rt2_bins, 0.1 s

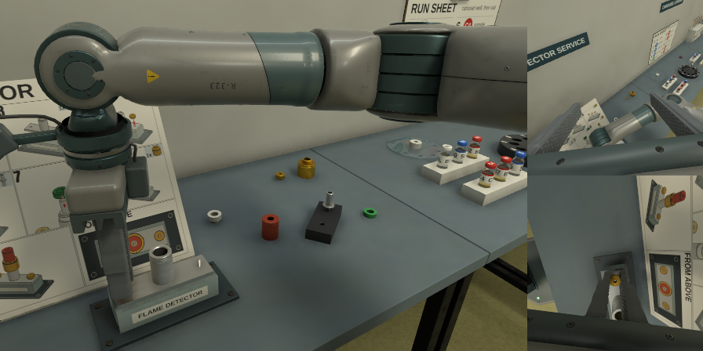R 630 69 63, 0 0 -100, 93 -36 0, 18. L 556 41 589, 60 -58 -55, -67 -74 6, 128. Camera 238 143 402, 72 -52 -46, -57 -82 3

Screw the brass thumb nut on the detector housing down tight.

0 128 128 128 129 127 85 255 128 128 128 128 128 128 0
